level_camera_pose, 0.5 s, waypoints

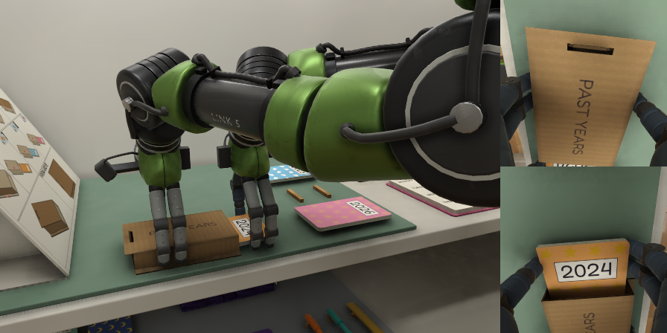R -4 275 582, 2 100 0, 34 0 -94, 83, tips 0 -50 145, 12 51 147, -12 51 147. L -129 271 538, 0 100 0, -33 0 94, 93, tips 0 55 145, 12 -55 146, -12 -55 147. Base. Camera 300, 0 29 96, 100 2 0
R499569396502600500534500406083t500500500i500500500m500500500 L468568384500600500467500594093t500500500i500500500m500500500 B500500500

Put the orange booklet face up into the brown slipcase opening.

R496569395500600500533500406093t500494500i500506500m500505500 L468568385500600500467500594078t500488501i500511500m500511501
